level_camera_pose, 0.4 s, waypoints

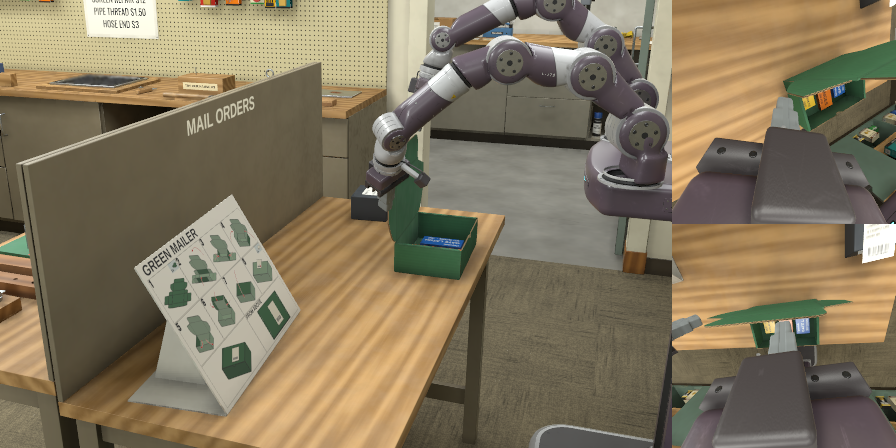R 205 414 1913, -26 96 -2, 28 10 96, 0. L 111 543 1664, -1 87 50, 73 -33 60, 0. Base. Camera 752, 0 34 94, 100 1 0
R551603728474596498528510596000 L528636666499587550573467560000 B500500500

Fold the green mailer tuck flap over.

R548608725474597500532508594000
